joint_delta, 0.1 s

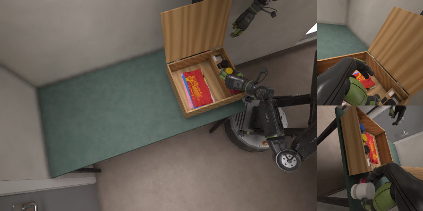R joints 63 62 -68 105 89 -50 -49, 502 -223 175, 35 -7 -93, 20 98 0, 34, tips 15 21 125, 24 70 125, 6 71 125, -10 43 56, -22 42 51. L joints 46 57 -54 127 33 -50 109, 492 106 254, 25 -77 -59, -95 -31 1, 46, tips 15 -17 125, 24 -77 125, 6 -77 125, -10 -40 66, -21 -39 59. Torso joints 471. Base. Camera 648 696 1194, 13 -30 -95, -95 -32 -3

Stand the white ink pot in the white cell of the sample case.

R518482495513524479473486t501515497i499493499m500494498r500500500l500500500 L501500500500501500500499t500500500i500500500m500501500r500500500l499499499 B500500500
